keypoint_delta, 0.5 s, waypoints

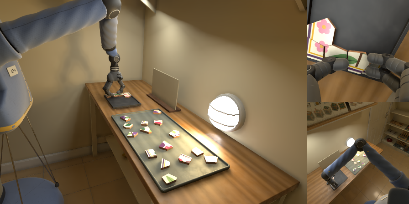R -247 492 1330, 0 100 1, -73 1 -69, 34, tips 0 -29 158, 15 27 160, -15 27 160. Base. Camera 519, 3 37 93, 100 -7 0

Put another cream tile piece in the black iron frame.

R503478498510500507491500491t500494500i500507500m500507500 B500500500
